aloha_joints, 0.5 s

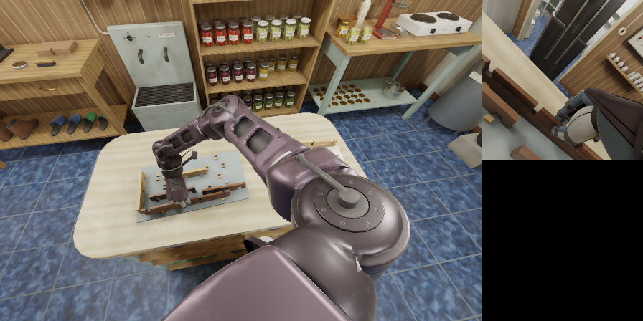R joints 74 24 -116 64 -52 71 55, 430 -102 55, -1 0 -100, -87 49 1, 3, tips 13 32 105, 19 47 106, 6 47 106, -8 34 49, -17 32 45. Torso joints 810. Base. Head -44 55. Camera 104 -53 681, 41 -40 -82, -70 -72 0
[1.284, 0.413, -2.029, 1.110, -0.911, 1.242, 0.958, 0.03, 0.013, 0.032, 0.105, 0.019, 0.047, 0.106, 0.006, 0.047, 0.106, -0.008, 0.034, 0.049, -0.017, 0.032, 0.045, 0.810, 0.000, 0.000, 0.000, -0.771, 0.955]

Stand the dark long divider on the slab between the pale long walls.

[1.464, 0.614, -2.029, 1.414, -0.921, 1.287, 1.067, 0.00, 0.015, 0.051, 0.096, 0.017, 0.036, 0.102, 0.005, 0.039, 0.101, -0.008, 0.034, 0.049, -0.017, 0.032, 0.046, 0.810, 0.000, 0.000, 0.000, -0.769, 0.955]
